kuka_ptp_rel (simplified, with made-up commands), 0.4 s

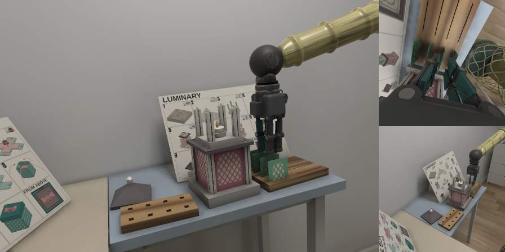R joints 122 38 64 118 110 74 -18, 619 -80 111, 0 0 -100, -100 -1 0, 20. Torso joints 495. Camera 30 365 335, 92 -33 -20, -36 -93 -10

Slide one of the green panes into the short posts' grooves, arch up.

PTP_REL {A1 -1.63, A2 -0.31, A3 -1.39, A4 0.41, A5 -2.26, A6 -1.94, A7 0.72}
